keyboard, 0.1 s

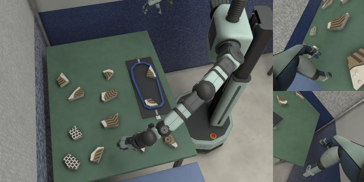R 103 966 1280, 1 100 0, -100 1 7, 81, tips 13 -10 103, 18 89 104, 3 90 105, -11 90 102. L -36 1108 465, 1 100 -1, 97 -1 -23, 55, tips 13 -5 105, 20 -73 105, 5 -73 105, -8 -34 55. Base. Camera 1178, 0 81 58, 100 0 0

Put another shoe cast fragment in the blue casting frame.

R> d1 L> d1 B 1 1 0.0
